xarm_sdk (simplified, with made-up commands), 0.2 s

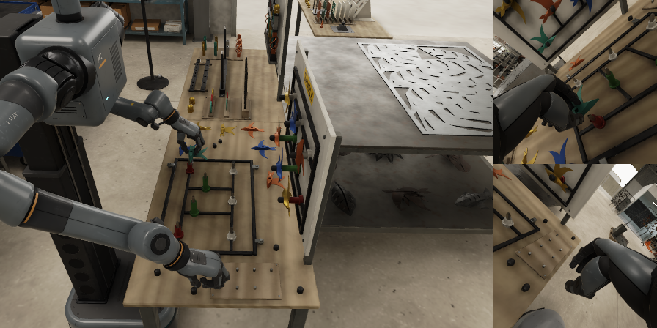R 421 -442 131, 2 0 -100, 99 17 2, 26, tips 16 25 124, 25 68 125, 6 68 124, -13 40 66. L 315 148 101, 3 1 -100, -100 0 -3, 16, tips 17 -31 123, 25 -64 125, 6 -63 124, -13 -42 56. Base. Camera 485 -966 913, 3 79 -62, 100 -1 4
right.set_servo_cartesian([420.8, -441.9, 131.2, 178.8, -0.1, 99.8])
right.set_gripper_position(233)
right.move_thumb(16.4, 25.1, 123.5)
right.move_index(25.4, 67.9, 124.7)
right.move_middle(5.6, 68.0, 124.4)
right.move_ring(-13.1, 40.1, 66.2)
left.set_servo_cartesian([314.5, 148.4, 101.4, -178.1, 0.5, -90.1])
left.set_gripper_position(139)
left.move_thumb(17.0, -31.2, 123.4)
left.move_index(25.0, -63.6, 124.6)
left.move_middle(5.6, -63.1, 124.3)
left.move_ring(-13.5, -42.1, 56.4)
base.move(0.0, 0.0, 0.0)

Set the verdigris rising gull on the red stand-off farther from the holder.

right.set_servo_cartesian([420.8, -441.9, 131.3, 178.8, -0.1, 99.8])
right.set_gripper_position(236)
right.move_thumb(16.3, 25.3, 123.5)
right.move_index(25.8, 67.4, 124.7)
right.move_ring(-13.3, 39.9, 66.0)
left.set_servo_cartesian([305.3, 138.4, 99.1, -178.2, 0.3, -90.2])
left.set_gripper_position(7)
left.move_thumb(18.0, -40.9, 120.9)
left.move_index(25.1, -59.2, 123.5)
left.move_middle(5.6, -58.6, 123.1)
left.move_ring(-13.3, -41.7, 57.1)
